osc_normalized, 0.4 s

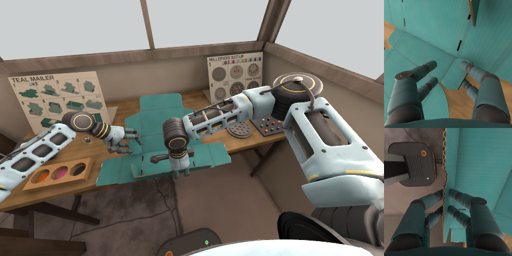R 366 -36 866, 0 0 -100, 100 -2 0, 0, tips 19 -6 130, 19 7 130, -19 5 130, -19 -8 131. L 534 142 880, 11 -49 -86, -18 84 -50, 40, tips 19 28 131, 19 -28 131, -19 -28 131, -19 29 131. Base. Camera 132 -20 1352, 66 -18 -73, -26 -97 0

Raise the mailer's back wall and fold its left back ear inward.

[0.000, 0.000, 0.000, 0.000, 0.000, 0.000, 1.00, 0.000, 0.000, 0.000, 0.000, 0.007, 0.006, 0.000, 0.000, 0.000, 0.000, 0.000, 0.000, -0.078, -0.052, -0.013, 0.440, 0.030, -0.321, 0.29, 0.000, 0.000, 0.000, 0.000, 0.000, 0.000, 0.000, 0.000, 0.000, 0.000, -0.008, -0.003, 0.000, 0.000, 0.000]
